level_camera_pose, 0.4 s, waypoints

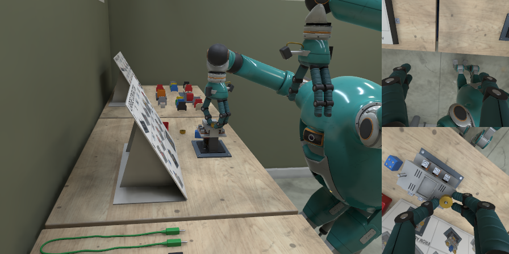R 92 324 1016, 0 100 1, 69 1 -72, 23, tips 0 -20 145, 12 21 147, -12 19 146. L 284 169 715, 0 100 0, -15 0 99, 126, tips 0 75 145, 12 -74 147, -12 -74 147. Base. Camera 443, 1 32 95, 100 -3 0
R523581504500600501569501428023t500500500i500500500m500500500 L571542429500600500485500599126t500500500i500500500m500500500 B500500500

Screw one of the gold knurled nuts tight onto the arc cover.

R523581504500600501599500513023t500501500m500501500
